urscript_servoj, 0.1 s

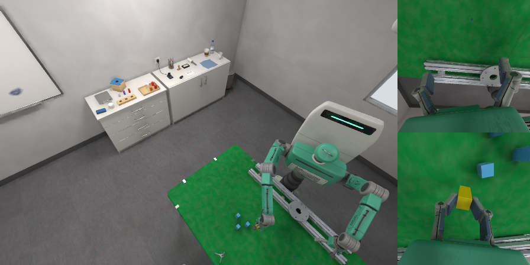R joints 112 5 37 58 -41 -64 73, 658 -160 43, 1 0 -100, -67 -74 -1, 26. L joints 144 -4 5 79 0 -65 6, 580 229 219, 0 0 -100, 0 -100 0, 116. Torso joints 221. Base. Camera 1178 -427 1582, -52 -32 -79, -56 83 3
servoj([1.9465, 0.0903, 0.6463, 1.0122, -0.7130, -1.1228, 1.2737]) # right
rq_move(198) # right
servoj([2.5198, -0.0672, 0.0821, 1.3714, 0.0063, -1.1422, 0.1034]) # left
rq_move(0) # left
set_torso([0.221])
set_base([0.000, 0.000, 0.0000])

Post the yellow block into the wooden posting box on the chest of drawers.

servoj([2.0362, 0.1247, 0.6716, 1.0462, -0.6980, -1.2016, 1.2751]) # right
rq_move(255) # right
servoj([2.5200, -0.0679, 0.0823, 1.3725, 0.0064, -1.1408, 0.1039]) # left
set_base([0.000, 0.000, 0.0002])
